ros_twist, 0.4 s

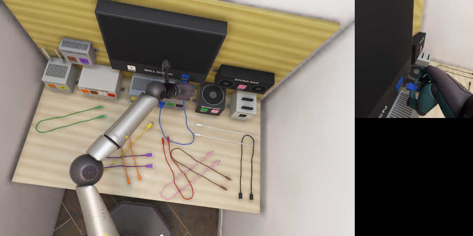R 799 -152 217, 54 -1 -84, 3 -100 3, 6, tips 19 32 107, 18 63 107, 6 45 63, -10 43 56, -22 42 51. Base. Camera 314 -78 1158, 33 -6 -94, 12 -99 11

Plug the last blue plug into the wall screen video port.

twist: {linear: {x: 0.024, y: 0.000, z: 0.001}, angular: {x: -0.03, y: -0.01, z: 0.02}}
gripper: {position: 0.000}
thumb: {thumb_x: 0.000, thumb_y: 0.000, thumb_z: 0.000}
index: {index_x: 0.000, index_y: 0.000, index_z: 0.000}
middle: {middle_x: 0.000, middle_y: 0.000, middle_z: 0.000}
ring: {ring_x: 0.000, ring_y: 0.000, ring_z: 0.000}
little: {little_x: 0.000, little_y: 0.000, little_z: 0.000}
cmd_vel: {linear: {x: 0.000, y: 0.000}, angular: {z: 0.000}}
